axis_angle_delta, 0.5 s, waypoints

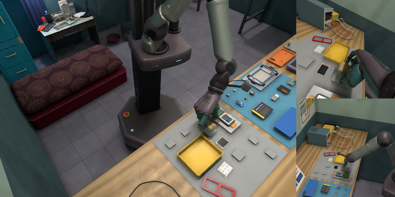R 539 41 861, 29 3 -96, 32 -94 7, 18, tips 17 23 107, 18 68 108, 6 45 64, -10 43 57, -22 42 52. Base. Camera 886 -327 1550, -62 21 -76, 34 94 -2

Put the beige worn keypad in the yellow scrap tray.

position: 5.8 -8.2 -0.7; rotation: -0.08 1.00 0.00 16.1; gripper: 0.3; thumb: 0.1 1.6 -0.7; index: 0.2 -1.6 -0.8; middle: 0.0 0.0 0.0; ring: 0.0 -0.1 0.1; little: 0.0 0.0 0.0
base: 0.0 0.0 0.0
